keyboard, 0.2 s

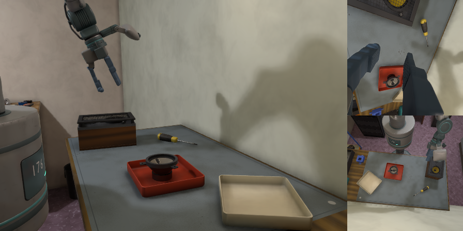R -213 73 1009, 39 91 11, 88 -41 26, 50. Base. Camera 1140, 0 19 98, 100 2 0

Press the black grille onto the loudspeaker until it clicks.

> r1 s1
